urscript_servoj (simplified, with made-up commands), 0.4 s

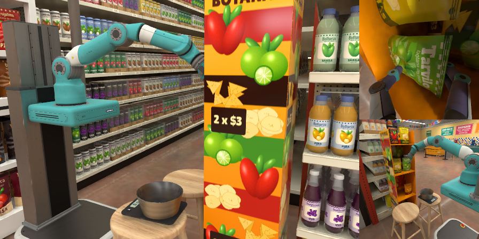R joints -12 58 51 -27 28 19, 743 112 930, 74 1 -67, 67 1 74, 63, tips 0 -39 122, 10 38 123, -10 38 123. Torso joints 496. Camera 1068 -825 1020, -47 86 -20, 88 48 -1
servoj([-0.2100, 1.0111, 0.8983, -0.4797, 0.4956, 0.3273])
rq_move(103)
set_thumb([0.000, -0.039, 0.122])
set_index([0.010, 0.038, 0.123])
set_middle([-0.010, 0.038, 0.123])
set_torso([0.496])

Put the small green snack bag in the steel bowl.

servoj([-0.2119, 0.9935, 0.9071, -0.4139, 0.6329, 0.2002])
set_index([0.010, 0.039, 0.123])
set_middle([-0.010, 0.039, 0.123])
